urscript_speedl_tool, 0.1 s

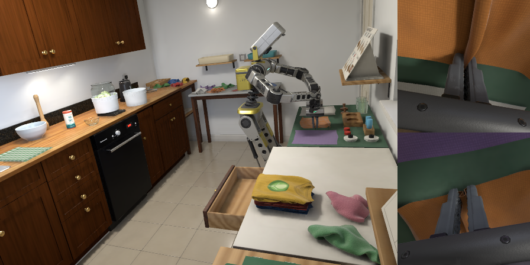R 692 688 1918, 0 100 0, -93 0 36, 10. L 769 688 2135, 1 100 -1, -93 2 36, 3. Base. Camera 1501, -4 31 95, 99 14 0

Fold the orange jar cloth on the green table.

speedl(in_tool([0.000, 0.000, 0.000, 0.00, 0.00, 0.00]), a=5) # right
rq_move(243) # right
speedl(in_tool([0.000, -0.004, 0.000, 0.00, 0.00, 0.00]), a=5) # left
rq_move(255) # left
set_base([0.000, 0.000, 0.00])
